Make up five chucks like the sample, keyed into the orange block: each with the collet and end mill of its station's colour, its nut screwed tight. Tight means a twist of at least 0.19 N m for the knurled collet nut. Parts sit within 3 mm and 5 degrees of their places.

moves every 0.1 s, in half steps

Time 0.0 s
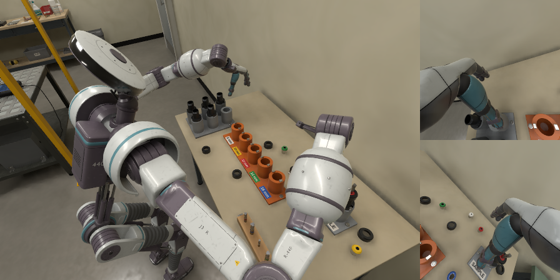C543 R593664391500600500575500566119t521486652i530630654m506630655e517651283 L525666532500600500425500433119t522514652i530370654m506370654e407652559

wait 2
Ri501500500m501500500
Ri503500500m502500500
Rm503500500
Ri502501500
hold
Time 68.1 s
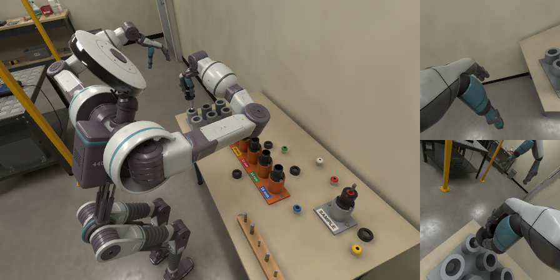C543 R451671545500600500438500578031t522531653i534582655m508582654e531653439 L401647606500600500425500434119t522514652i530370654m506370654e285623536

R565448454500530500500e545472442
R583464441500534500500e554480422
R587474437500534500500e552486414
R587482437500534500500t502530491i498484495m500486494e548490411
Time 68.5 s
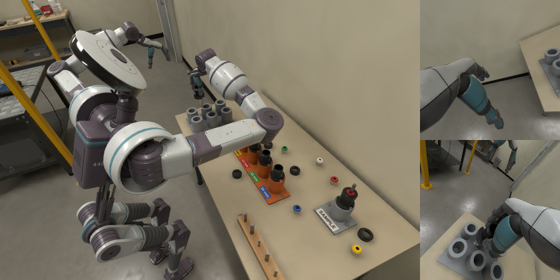C543 R469666533500600501459499591031t522531653i534582655m508581654e541649424 L402647605500600500425500434119t522514652i530370654m506370654e285623536

R587484439500532500500e542490412
R587486439498532500500e536492415
R587488437498532500500e532492413
R587488437498532500500e528490414
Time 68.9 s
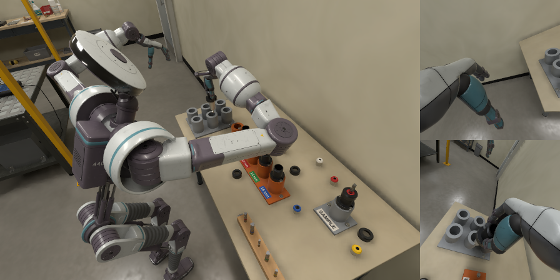C543 R487664520499600501481499598031t522531653i534582655m509582654e549648405 L401647606500600500425500434119t522514652i530370654m506370654e284623536

R587488437500532498500e525488411
R587490437500532498500e522490411
R585490439498532500500e518490414
R585498439498534500500e514494414
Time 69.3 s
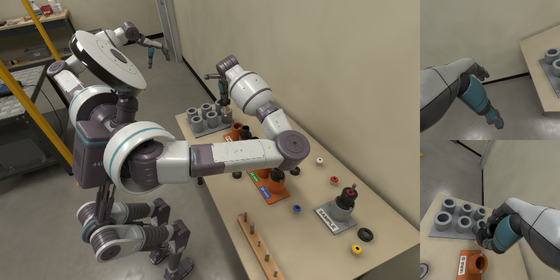C543 R503664509499600501502499600031t521531653i534582655m509582654e554647386 L401647605500600500425500434119t522514652i530370654m506370654e285623536

R581504442500534498500e509496419
R567516452500530498500e505502432
R547522466498524500500e501508455
R523518482498516500500e500506476
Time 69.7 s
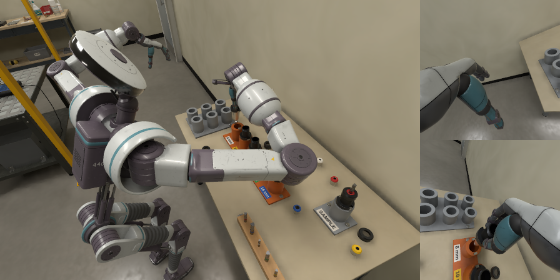C543 R518669498499600501525500597031t521531653i534582655m509582654e554649371 L401647605500600500425500434119t522514652i530370654m506370654e285623536

R505506495e501502492
Re501496504
R496494501
hold
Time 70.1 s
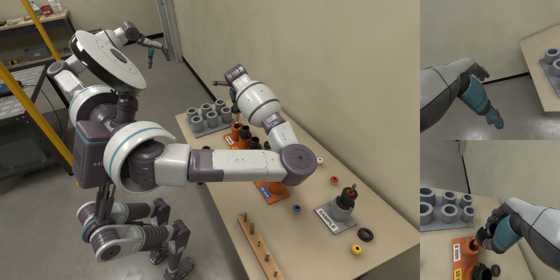C543 R518670498500600501526500596031t521531653i534582655m509582654e554649370 L401647606500600500425500433119t522514652i530370654m506370654e285623536

hold
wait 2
R498490498
hold
hold
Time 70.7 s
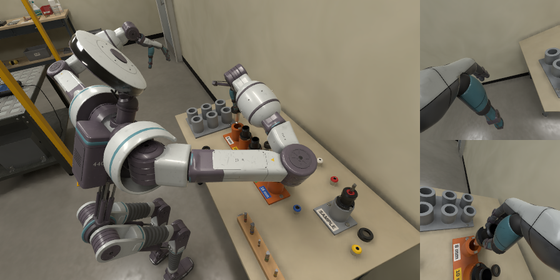C543 R518670498500600501526500597031t521531653i534582655m509582654e554649370 L401647606500600500425500434119t522514652i530370654m506370654e285623536

hold
R500516498
R501542496
R501568496e495534481
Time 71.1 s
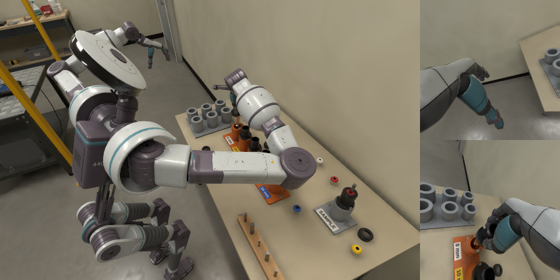C543 R519677498500600500526500596031t521531653i534582655m509582654e554652369 L401647606500600500425500434119t522514652i530370654m506370654e285623536

R500572498e495534481
R498566498e493532485
R498554498e494528489
R498540500e496520490
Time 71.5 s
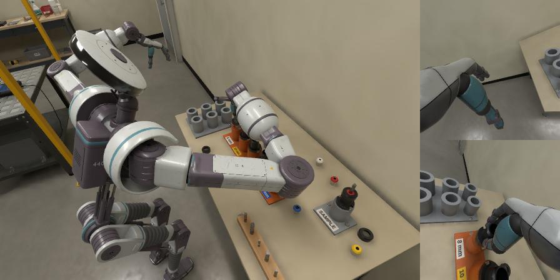C543 R519692498499600501526500597031t521531653i534582655m509582654e553659366 L401647606500600500425500434119t522514652i530370654m506370654e285623536

R498534500e497516492
R500516498500492500500e499506492
R500502498502484500500e499500492
R500496498502480500500
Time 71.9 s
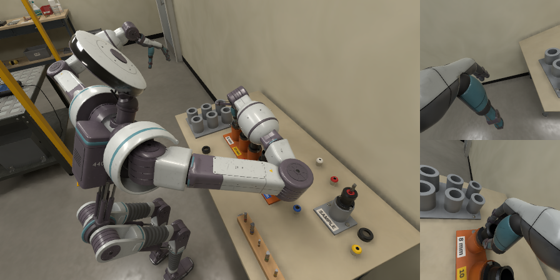C543 R519696498500600501519499598031t521531653i534582655m509582654e552661364 L401647605500600500425500434119t522514652i530370654m506370654e285623536

R500496500500480500500
R500496500500478500500
R498494500500480500500
R498494498500494500500
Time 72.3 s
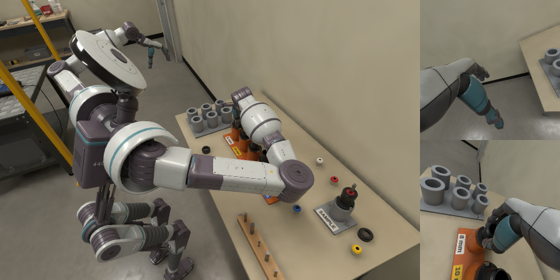C543 R519697498500600501506499600030t524531653i534582655m509581654e552661363 L401647606500600500425500434119t522514652i530370654m506370654e285623536

R496496499500510502500t500530490m500487495
R498498498500516502500e500498502
R498496498500514500500
R498494498
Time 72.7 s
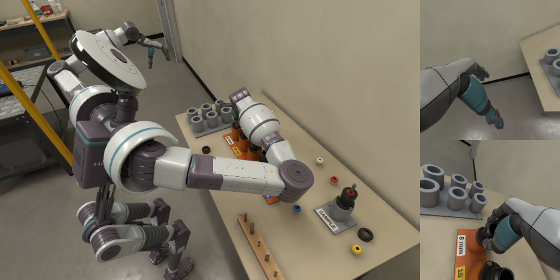C543 R519697498499600501515499599031t522531653i534582655m509582655e552661363 L401647606500600500425500434119t522514652i530370654m506370654e285623536

R498494498500504500500
R498492498
hold
R498498498t501523494i498488496m500489496
Rt500508499i499496499m500496499
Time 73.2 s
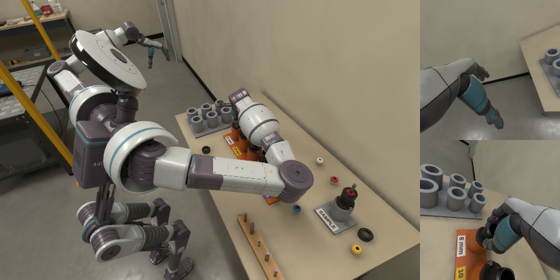C543 R519698498499600501516499599031t521531653i534582655m509582655e552662363 L401647605500600500425500434119t522514652i530370654m506370654e285623536

Rt500499500i500501500m500501500
R498496498
R498492498i500501500
R500472500t500499500m500500499
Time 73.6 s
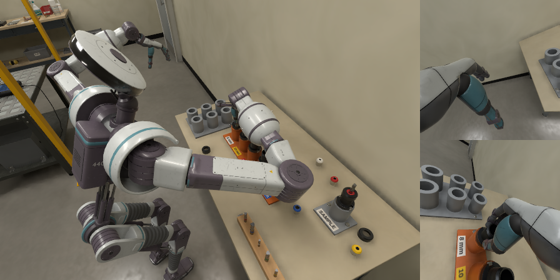C543 R518696498499600501516499599035t521529653i534584655m509585655e552661363 L401647605500600500425500434119t522514652i530370654m506370654e285623536

R502448500t500497500i500502500m500502500
R507426495t500494500i500507500m500507500e509460505
R516424489t500492500i500509500m500510500e510456496
R546452474t500495500e505468467
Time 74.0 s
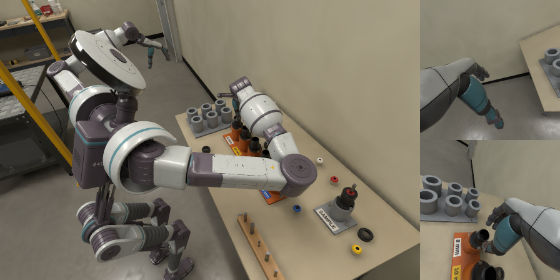C543 R521682496500600501516499599050t521522653i534592655m509593655e553654364 L401647605500600500425500434119t522514652i530370654m506370654e285623536

R574490457i499504500
R591518448500500500500
R592532446
R589536449m500499500
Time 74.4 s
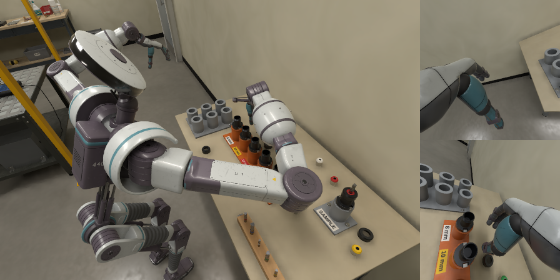C543 R537685487500600501516499599053t521521653i533594655m509595655e552654350 L401647605500600500425500434119t522514652i530370654m506370654e285623536

R589534451e487496437
R587536451t500501500e488494441
R587536449e487496447
R587536449
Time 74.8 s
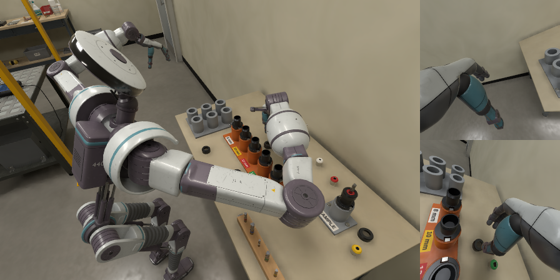C543 R557693475500600501516499599052t521522653i533594655m509594655e549653337 L401647605500600500425500434119t522514652i530370654m506370654e285623536

R589534451500500498500
R587540451
R579548454
R561554465500500500500
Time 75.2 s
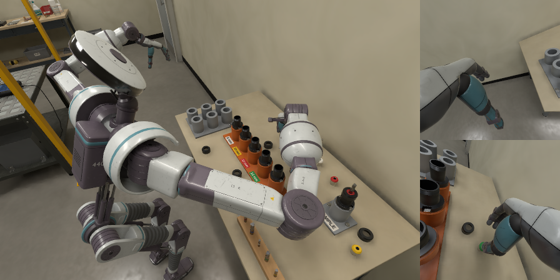C543 R575702465500600501516499599052t521522653i533594655m509594655e547654329 L401647605500600500425500434119t522514652i530370654m506370654e285623536

R539556477e494508489
R518538489
R506518497
hold
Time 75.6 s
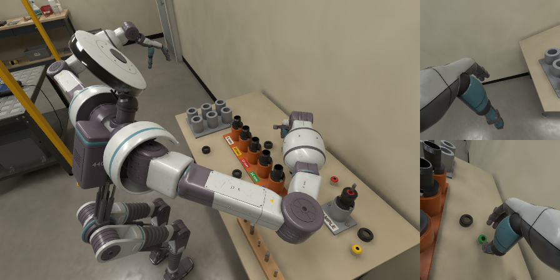C543 R578709463500600501516499599052t521522653i533594655m509594655e546656328 L401647605500600500425500434119t522514652i530370654m506370654e285623536

hold
hold
R502500500
R502504500t500502500i500497500m500498500
R502526500498498500500t500505500i500494500m500494500
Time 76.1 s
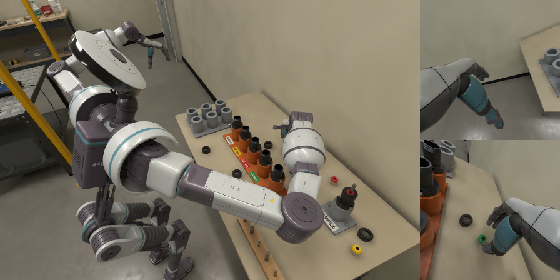C543 R579709463500600501516499599051t521522653i533594655m509593655e546656328 L401647605500600500425500434119t522514652i530370654m506370654e285623536

R502548500
R502560500t500504500i500496500m500496500
R500556500t500501500
R500538500t501507499i500495499m500496499
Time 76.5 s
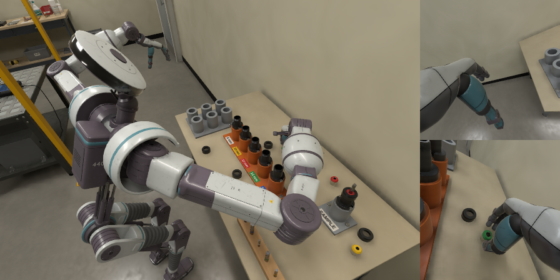C543 R579720463500600500515500599040t521527653i533588655m509588655e545660329 L401647605500600500425500434119t522514652i530370654m506370654e285623536

R500516500t500502500i500499500m500499500
R500504500500500498500
R498500500
Rm500501500
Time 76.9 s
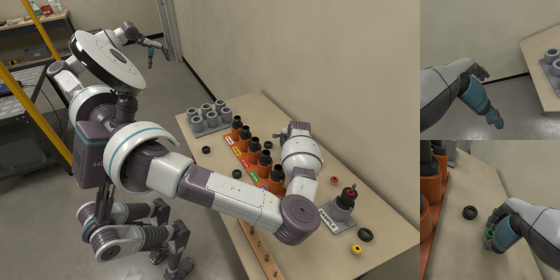C543 R579722463500600500515500599037t521529653i533586655m509586655e545661329 L401647605500600500425500434119t522514652i530370654m506370654e285623536

hold
hold
hold
R502500500
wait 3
Rt500504500i500496500m500496500
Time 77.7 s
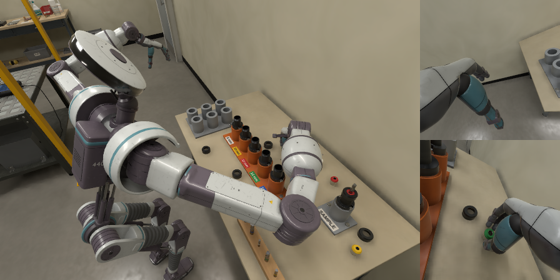C543 R579722463500600500515500599037t521529653i533587655m509587655e545661329 L401647605500600500425500434119t522514652i530370654m506370654e285623536

Rt500505500i500494500m500495500
Rt500505500i500494500m500495500
Rt500504500i500494500m500495500
Rt500499500i500494500m500495500
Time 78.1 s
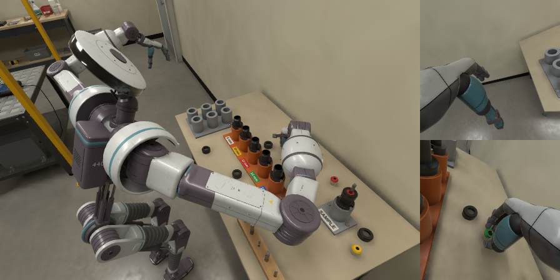C543 R579722463500600500515500599027t521534653i533580655m509581655e545661329 L401647605500600500425500434119t522514652i530370654m506370654e285623536

Ri500499500m500495500
R500502500t500502499i500497499m500499499
Rt501509499i500497499m500499499
Rt501513498i499495499m500498499
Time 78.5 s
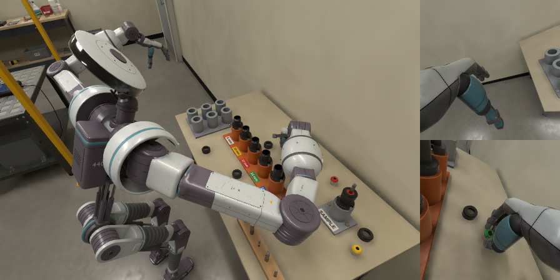C543 R579722463500600500515500599024t521534653i534578655m509579654e545661329 L401647605500600500425500434119t522514652i530370654m506370654e285623536

Rt501511498m500497499
Rt501510498i499494499m500496499
R500500502i499493498
R500488500
R498466498
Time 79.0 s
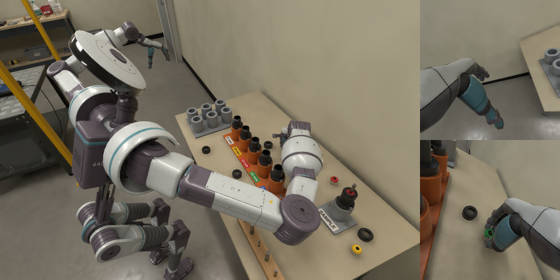C543 R579721463500600500515500599024t521534653i534578655m509579655e545660329 L401647605500600500425500434119t522514652i530370654m506370654e285623536

R492438491t501511497e502470486
R481414481m499495498
R468402467t502513497i499493498
R456408455t502514497i499492498m500494498
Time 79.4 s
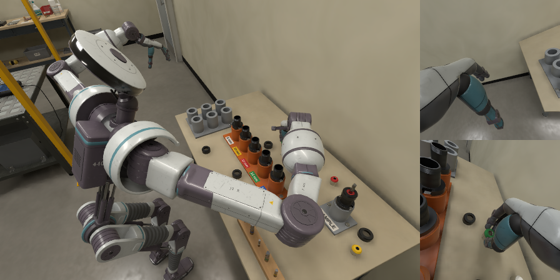C543 R575706460501600500515500599023t521535653i534578655m509578654e544654324 L401647605500600500425500434119t522514652i530370654m506370654e285623536

R448416446
R443424441
R438428435
R436432434
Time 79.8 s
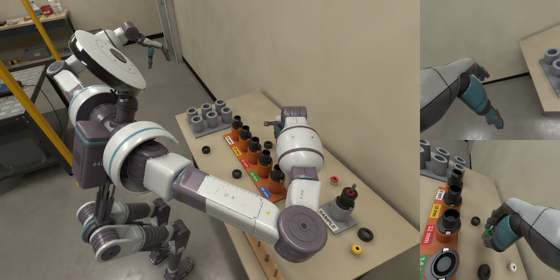C543 R564689447501600500515499599023t521535653i534578655m509579655e539645310 L401647605500600500425500434119t522514652i530370654m506370654e285623536

R434436432
R433440430
R436456434
R446480442
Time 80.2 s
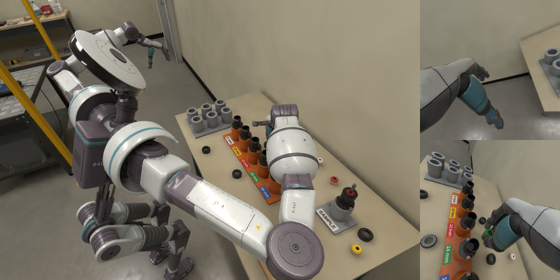C543 R550678433501600500515499599023t521535653i534578655m509579655e530637295 L401647605500600500425500434119t522514652i530370654m506370654e285623536

R463500462
R485508482
R497508496
R500504502500500502500
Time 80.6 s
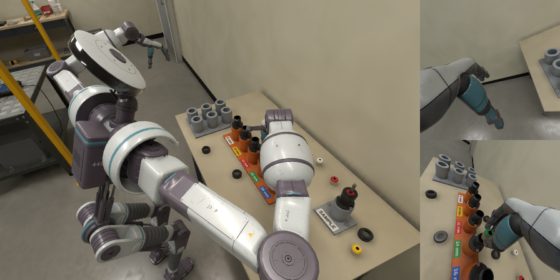C543 R545678428501600500515500599023t521535653i534578655m509578655e526634290 L401647605500600500425500433119t522514652i530370654m506370654e284623536

hold
Rt503513496
hold
R500508500
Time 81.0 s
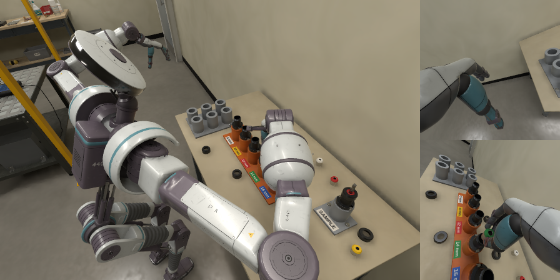C543 R545678428500600501515499599023t522535653i534578655m509578655e526634290 L401647605500600500425500434119t522514652i530370654m506370654e285623536

R502522500498500502500
R502532498
R502532500
R500528498
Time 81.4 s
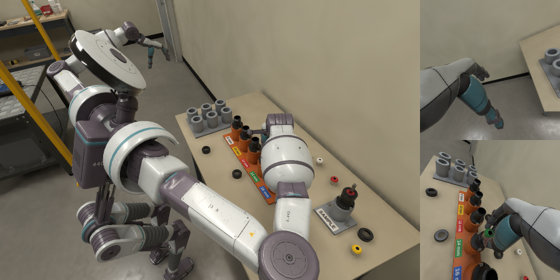C543 R545684428499600500515500599023t522535653i534578655m509578655e526634290 L401647605500600500425500434119t522514652i530370654m506370654e285623536

R500522500
R500514500
hold
hold
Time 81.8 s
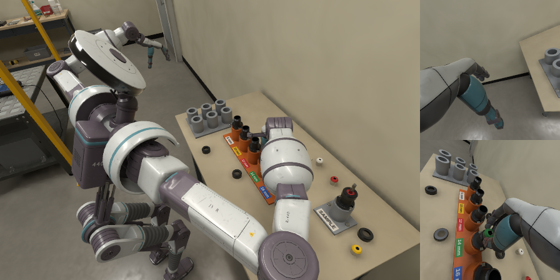C543 R545687428499600500515500599023t522535653i534578655m509578654e526635290 L401647605500600500425500434119t522514652i530370654m506370654e285623536

Rt501510498i499493498m499496499
Rt500503499i500498499m500499499
R502502500t500499500i500501500m500501500
R502496500
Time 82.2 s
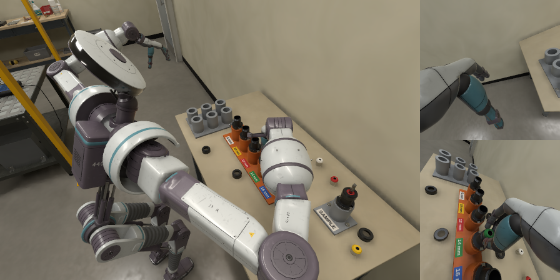C543 R545687428499600500515500599026t522533653i534579655m509578654e526635290 L401647605500600500425500434119t522514652i530370654m506370654e285623536

R502472498i500501500m500501501
R503450491t500499500i500501500m500501500
R518450461t500496500i500506500m500506500
R532466428t500492500i499509499m500509500
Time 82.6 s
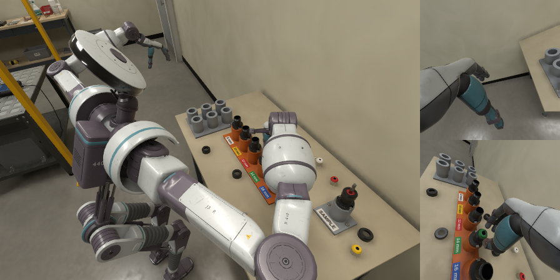C543 R548678423500600500515500599032t522531653i534583655m509582654e524632288 L401647606500600500425500434119t522514652i530370654m506370654e285623536

R543488406t500490500i499511499m500511500e436456436
R544506401t500490500i500510499m500510500e433462438
R546516403502502500500t499495500i500506500e434468448
R547520405
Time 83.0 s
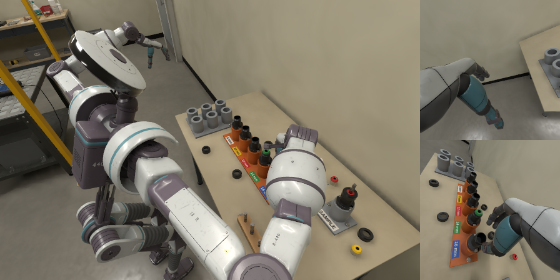C543 R557680403500600501516499599053t521521653i534594654m509594654e510624275 L401647605500600500425500434119t522514652i530370654m506370654e285623536

R545526405t500501500
R543534408
R540548412
R537560419
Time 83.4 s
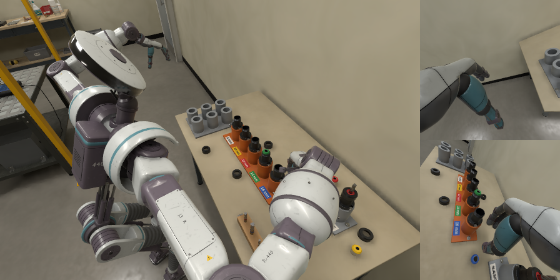C543 R566688384500600501516499599052t521522653i534594654m509594654e499618268 L401647605500600500425500434119t522514652i530370654m506370654e285623536

R531576434
R524586449e495504497
R513586471e507510503
R506574487e509512503
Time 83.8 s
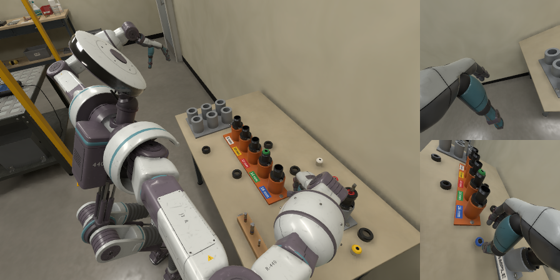C543 R570705374499600501516499599052t522522653i534594654m509594654e498618267 L401647605500600500425500434119t522514652i530370654m506370654e285623536

R500546498e511506506
R500520500500500498500
hold
hold
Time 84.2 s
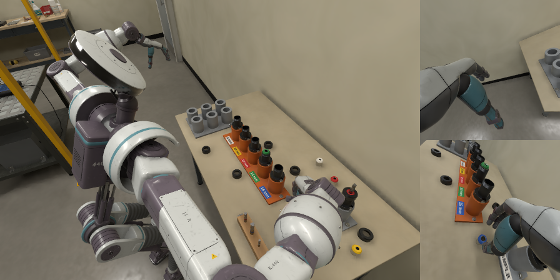C543 R570710374500600501516499599052t522522653i534594654m509594654e499619268 L401647605500600500425500434119t522514652i530370654m506370654e285623536

hold
hold
R502524498t500502500i500499500m500499500
R502550498498498500500t500505500i500495500m500495500
R502562498
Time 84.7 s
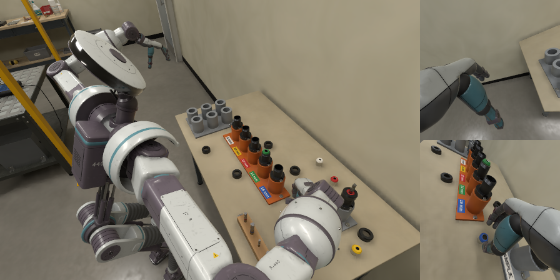C543 R570714374500600501515499599048t522524653i533592654m509593654e501620269 L401647605500600500425500434119t522514652i530370654m506370654e285623536

R500556500t500504500i500496500m500495500
R500534500t500499500i500501500m499500500
R498514500t500503500i500499500m500499500
Rt499500500m500499500
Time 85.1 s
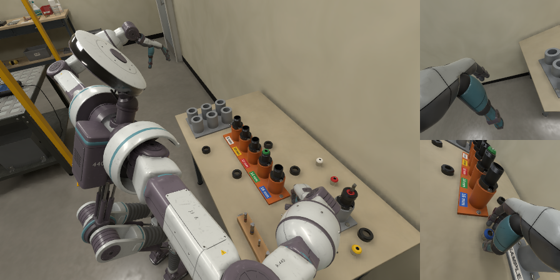C543 R571722374500600500515500599043t522526653i534590654m509589654e503621270 L401647605500600500425500434119t522514652i530370654m506370654e285623536

Ri500500501m501500500
Rt500505500i500498500m500497500
Rt500501500i500499500m500499500
Rt500501500i500497499
